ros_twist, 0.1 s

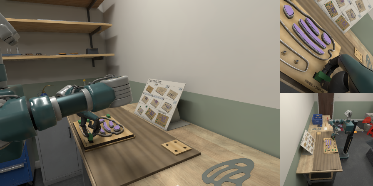R 345 153 69, -13 -12 -98, 99 -2 -13, 12, tips 15 35 124, 24 62 125, 7 62 125, -10 43 55, -22 42 51. Base. Camera 205 -665 416, 46 87 -19, 88 -47 -5

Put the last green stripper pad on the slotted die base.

twist: {linear: {x: 0.001, y: -0.004, z: -0.020}, angular: {x: 0.00, y: 0.00, z: 0.00}}
gripper: {position: 0.000}
thumb: {thumb_x: 0.000, thumb_y: 0.000, thumb_z: 0.000}
index: {index_x: 0.000, index_y: 0.000, index_z: 0.000}
middle: {middle_x: 0.000, middle_y: 0.000, middle_z: 0.000}
ring: {ring_x: 0.000, ring_y: 0.000, ring_z: 0.000}
little: {little_x: 0.000, little_y: 0.000, little_z: 0.000}
cmd_vel: {linear: {x: 0.000, y: 0.000}, angular: {z: 0.00}}
